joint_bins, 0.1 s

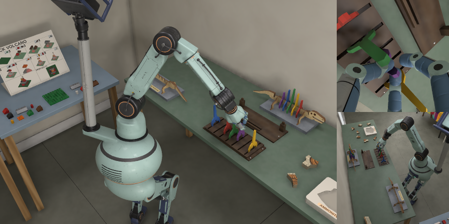R joints 80 22 115 60 35 -40, 158 -496 96, 40 -26 -88, -1 -96 28, 9, tips 0 -7 146, 16 10 147, -8 9 145. Torso joints 198. Base. Camera -1156 -811 1282, 68 37 -64, 44 -90 -5

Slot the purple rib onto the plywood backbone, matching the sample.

128 128 128 128 128 128 0 128 128 128 128 128 128 128 128 128 128 128 128 128
